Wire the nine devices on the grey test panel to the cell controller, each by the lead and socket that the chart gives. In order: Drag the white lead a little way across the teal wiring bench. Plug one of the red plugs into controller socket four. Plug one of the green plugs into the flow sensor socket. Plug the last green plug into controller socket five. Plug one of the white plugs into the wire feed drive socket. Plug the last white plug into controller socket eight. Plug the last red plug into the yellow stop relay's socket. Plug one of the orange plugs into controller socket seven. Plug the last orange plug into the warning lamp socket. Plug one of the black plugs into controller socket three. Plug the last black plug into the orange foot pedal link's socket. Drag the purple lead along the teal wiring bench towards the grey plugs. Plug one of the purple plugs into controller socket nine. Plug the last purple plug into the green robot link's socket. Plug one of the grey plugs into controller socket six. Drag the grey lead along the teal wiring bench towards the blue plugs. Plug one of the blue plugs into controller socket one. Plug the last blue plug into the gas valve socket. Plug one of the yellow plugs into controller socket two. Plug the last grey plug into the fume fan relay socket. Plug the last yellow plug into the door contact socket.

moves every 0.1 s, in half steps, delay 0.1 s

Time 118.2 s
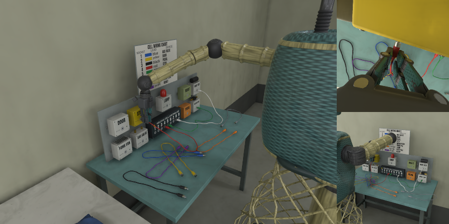C523 R463638545497600502560500580013e571543586

R485500512
hold
hold
R499500504e501502503
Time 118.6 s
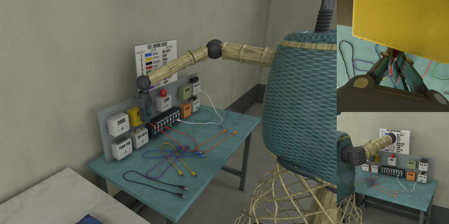C523 R461638546497600502560500580013e570543585

R502500501e506502506
R503500499e501500503
hold
hold
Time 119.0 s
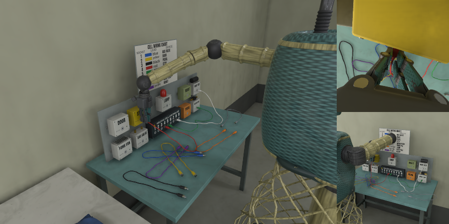C523 R461638546496600502560500580013e571544586

R503498499500502500510
hold
hold
R500500500
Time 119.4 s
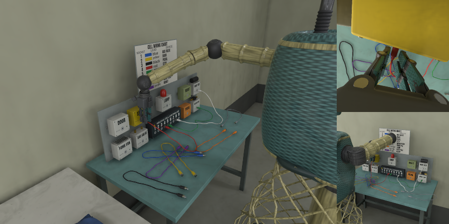C523 R462637546496600502560500580023e571543586

R499500497
hold
R502500501
R501500503
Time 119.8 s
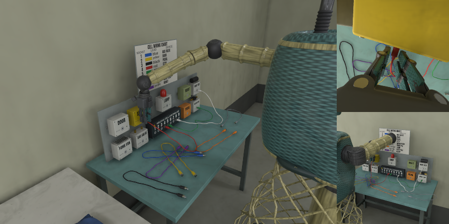C523 R462638545496600502560500580023e571543586

hold
R501494498
R501484498
R508470496e508486507
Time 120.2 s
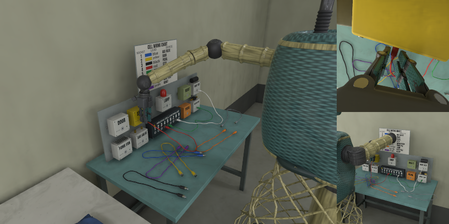C523 R462637546496600502560500580023e571543586

R521456494e516474514
R548458495500498500504e533464528
R584474495e554462546
R613492496501502498500e571468558
